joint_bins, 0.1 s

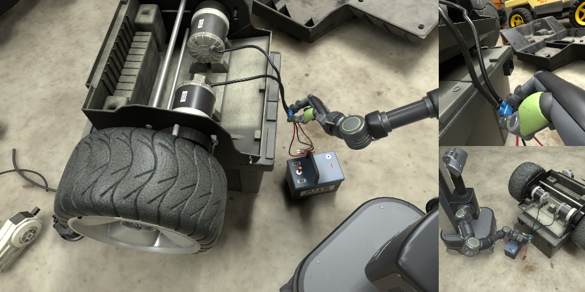R joints 104 72 46 126 2 52 -12, 527 -163 252, 60 51 -61, 64 -77 -1, 14, tips 16 29 113, 26 60 112, 7 58 115, -12 48 55, -26 46 51. Torso joints 123. Camera 172 295 1119, 42 -23 -88, -63 -77 -10

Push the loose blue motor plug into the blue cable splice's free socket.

117 122 130 122 106 131 152 0 128 128 128 128 128 128 128 128 128 128 128 128 128 128 128 128
